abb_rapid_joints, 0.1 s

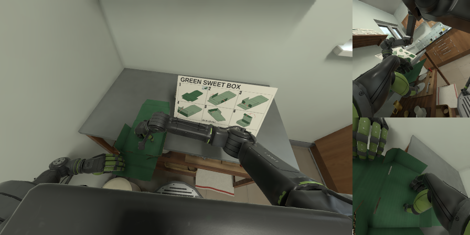R joints 50 -1 -82 86 41 -61 14, 360 189 838, -1 -5 -100, 35 93 -5, 53, tips 15 13 124, 21 81 125, 4 81 125, -12 82 122, -28 83 109. L joints -35 46 9 90 134 -84 -118, 199 286 824, 12 -69 -71, -13 70 -71, 53, tips 15 -13 124, 21 -81 125, 4 -81 125, -12 -82 122, -27 -84 109. Torso joints 476. Base. Head 5 55. Camera 92 9 1433, 57 5 -82, 9 -100 0
T_ROB_R: MoveAbsJ [49.7,-0.9,-81.6,85.6,40.5,-60.8,14.4], vmax, fine, tool0;
T_ROB_R: g_MoveTo 53.2;
T_ROB_R: Set_thumb [14.9,12.8,124.2];
T_ROB_R: Set_index [21.2,81.2,125.3];
T_ROB_R: Set_middle [4.1,80.9,125.2];
T_ROB_R: Set_ring [-12.4,81.5,121.7];
T_ROB_R: Set_little [-27.5,83.3,109.1];
T_ROB_L: MoveAbsJ [-35.2,45.6,8.9,89.7,133.6,-83.5,-118.2], vmax, fine, tool0;
T_ROB_L: g_MoveTo 52.9;
T_ROB_L: Set_thumb [15.2,-12.9,124.1];
T_ROB_L: Set_index [20.8,-80.8,125.2];
T_ROB_L: Set_middle [4.3,-80.8,125.2];
T_ROB_L: Set_ring [-12.5,-81.6,121.5];
T_ROB_L: Set_little [-27.4,-83.5,109.5];
Set_torso [475.7];
Set_base [0.0,0.0,0.0];
Set_head [5.0,55.0];

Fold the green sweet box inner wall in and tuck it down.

T_ROB_R: MoveAbsJ [49.5,-1.3,-82.1,84.5,40.6,-61.0,14.2], vmax, fine, tool0;
T_ROB_R: g_MoveTo 54.8;
T_ROB_R: Set_thumb [14.8,13.0,124.2];
T_ROB_R: Set_index [20.9,84.9,126.0];
T_ROB_R: Set_middle [4.0,82.0,125.8];
T_ROB_R: Set_ring [-12.5,81.5,121.7];
T_ROB_R: Set_little [-27.5,84.0,108.7];
T_ROB_L: MoveAbsJ [-39.3,47.0,12.1,96.8,135.1,-80.4,-114.9], vmax, fine, tool0;
T_ROB_L: g_MoveTo 52.5;
T_ROB_L: Set_thumb [15.3,-12.8,124.1];
T_ROB_L: Set_index [20.8,-81.0,125.2];
T_ROB_L: Set_middle [4.3,-80.9,125.2];
T_ROB_L: Set_ring [-12.5,-80.9,121.5];
T_ROB_L: Set_little [-27.1,-83.9,108.8];
Set_torso [476.6];
Set_base [0.2,0.2,0.0];
